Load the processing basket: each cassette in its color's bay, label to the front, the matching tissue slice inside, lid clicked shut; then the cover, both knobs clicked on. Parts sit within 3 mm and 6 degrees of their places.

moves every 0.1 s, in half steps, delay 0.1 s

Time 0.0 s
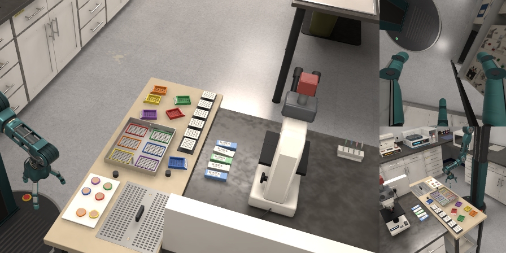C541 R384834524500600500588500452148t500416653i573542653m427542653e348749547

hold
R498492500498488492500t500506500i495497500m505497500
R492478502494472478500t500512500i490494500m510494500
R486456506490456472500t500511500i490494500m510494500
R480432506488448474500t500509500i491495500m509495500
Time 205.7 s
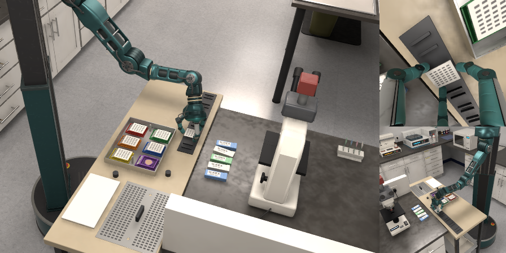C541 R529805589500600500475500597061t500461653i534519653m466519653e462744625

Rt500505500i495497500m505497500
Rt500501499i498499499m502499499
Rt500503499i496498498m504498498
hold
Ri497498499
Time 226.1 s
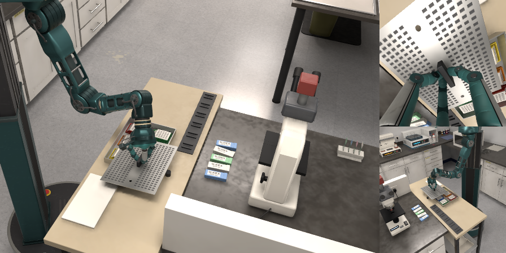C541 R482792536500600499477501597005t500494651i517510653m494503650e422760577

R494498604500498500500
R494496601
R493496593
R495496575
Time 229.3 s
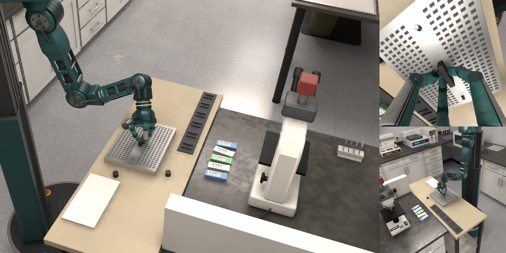C541 R480798566500600500476500597008t500492652i518511653m494504651e414764589

Rt500499499i501500499m499501499
Rt500498499i501501499m498501499
Rt500488500i506504499m490506500
Rt500484501i507504500m486508502
Rt500488501i504502500m487507502
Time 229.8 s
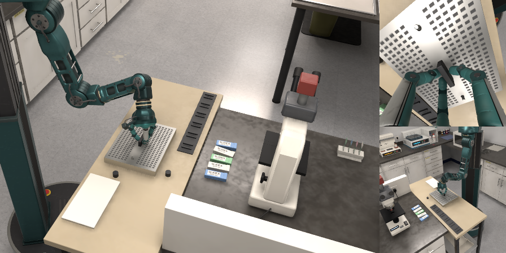C541 R480798566500600500476500597021t500484651i522513652m487507651e414764589

Rt500496501i500500501m495503501
R501498498i497498500
R501488498i496498500
R498476499t500499500i498499499m499501500
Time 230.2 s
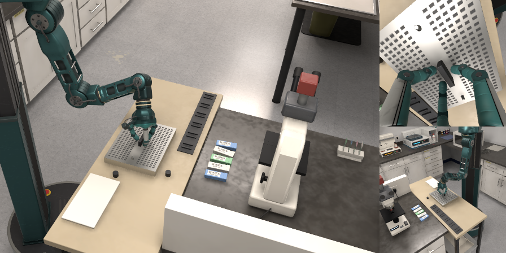C541 R480797566500600500476500597033t500476653i523514653m479512652e414764589

R495466490500502500500
R489464479500506500500
R474474456500512500500t500499500
R460490433500518503500
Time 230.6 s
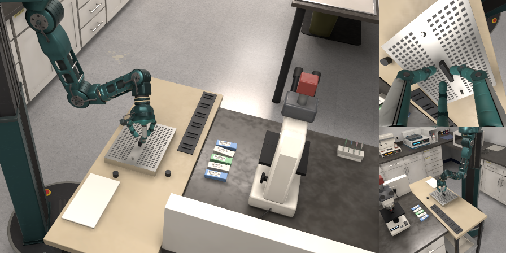C541 R478791563501600500478500598034t500475653i522513652m478513652e416763588

R452500418500522503500
R449500413500522500500
R449500413500522500500
R449502413500522500500
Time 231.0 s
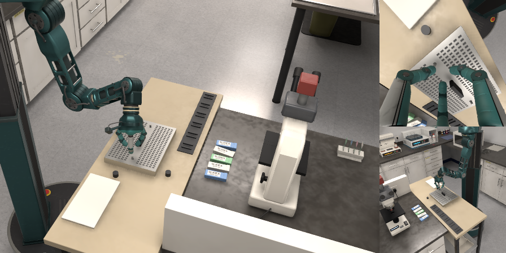C541 R468790546500600501494499600034t500475653i522513652m478513652e413764584

R453514417499522502500
R458524426499520502500
R471526448497514500500
R483520471497508500500
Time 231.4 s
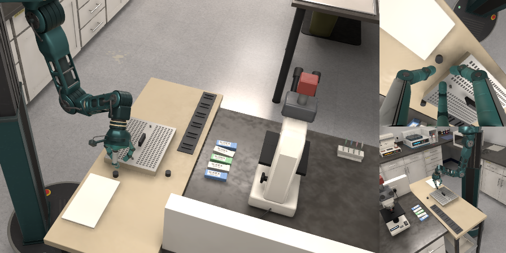C541 R458793529500600501509499600034t500475653i522513652m478513652e411764579

R491512489
hold
hold
hold
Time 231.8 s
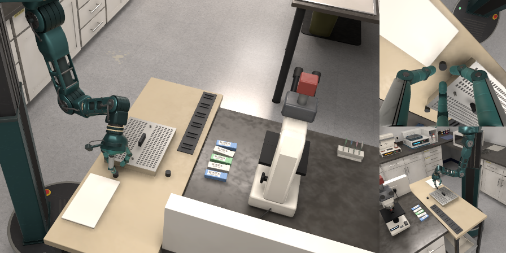C541 R457796527500600500511500599034t500475653i522513652m478513652e409764579

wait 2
R500502500
R500514500
R500526500
R500536500
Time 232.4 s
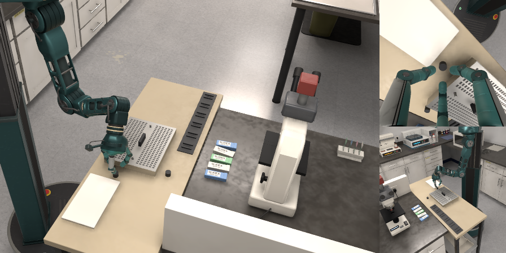C541 R457797527499600500511500599034t500475653i522513652m478513652e409764579

R500542500t500503500i498499500m502499500
R500534500t500505500i496498500m504498500
R499520502t500505500
R500508500500500497500t500505500i496498500m504498500
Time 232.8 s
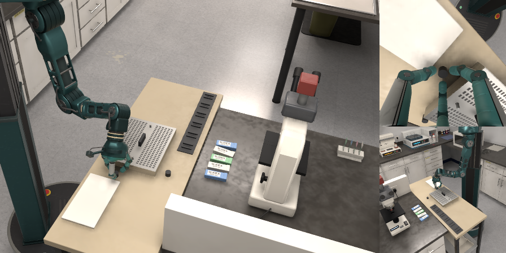C541 R457804527499600500511500599030t500477653i521512652m479512652e407765580

Rt500505500i496498500m504498500
Rt500505500i496498500m504498500
Rt500505500i496498500m504498500
Rt500501500i501500500m504498500
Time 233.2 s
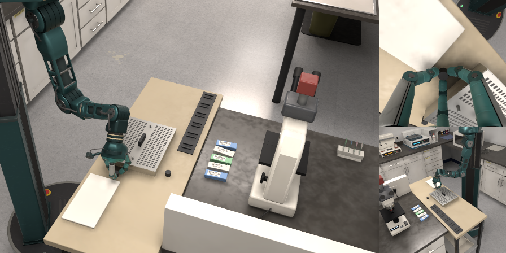C541 R457806527501600500511500599020t500483653i517510652m484509652e406765581

Rt500509495i489493494m511494494
Rt500519489i477487485m522487485
Rt500520489i475486484m523487484
Rt500517491i478487486m520488487
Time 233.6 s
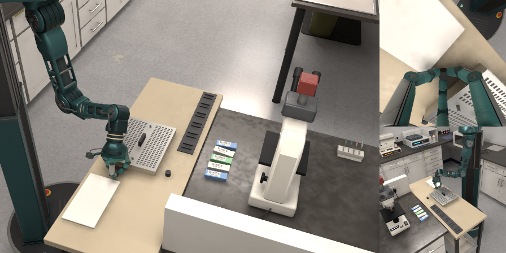C541 R457805527501600500511500599016t500485652i516509652m486508652e406765581

hold
hold
R502486501
R506468508
R523448525
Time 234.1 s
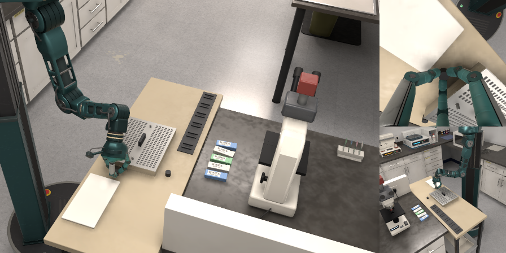C541 R457804527501600500511500599015t500486652i515509652m486508652e406765580

R541438544
R555452562t500518491i476486485m522488486
R560476566t500520489i474485482m525486483
R546494551502498501500t500522487i471483479m527485480
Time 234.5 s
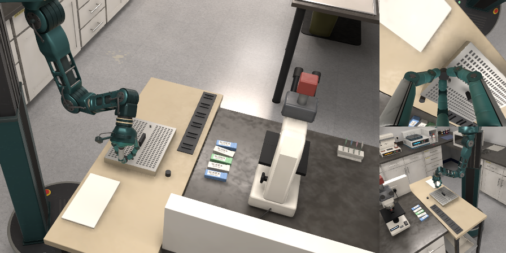C541 R466793537501600500511500599015t500486652i515509652m486508652e413764580

R526498531t500521488i472484481m526486482
R511500512t500516491i478487486m521489487
Rm521489486
Rm521489486
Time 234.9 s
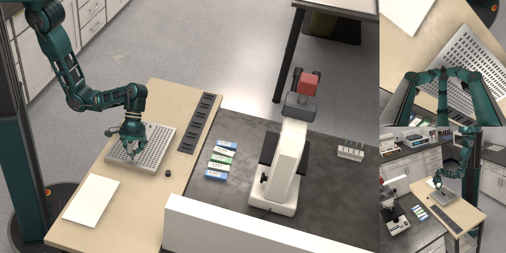C541 R471793543500600500510500599015t500486652i515509652m486508652e417763581

Rm521489486
Rm521489486
Rm521489487
Rm521489487
Rm521489487
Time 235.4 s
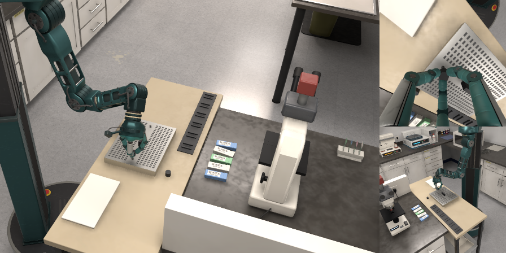C541 R471793543500600500510500599015t500486652i515509652m486508652e417762581

Rm521490487
Rm521490487
R500502500m521490487
R498506499m521490487
R498508499499500502500m521490487
R500506497m522490487
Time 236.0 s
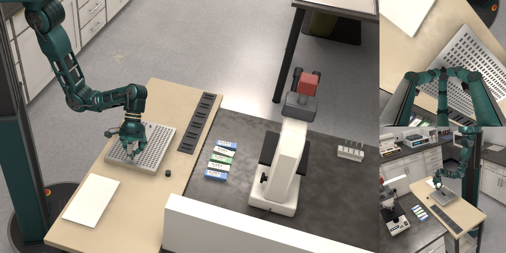C541 R471794542500600500510500599015t500486652i515509652m486508652e416763581

R501504498m522490487
R500508500m522490487
R500512500m522490487
R500514500m522490487
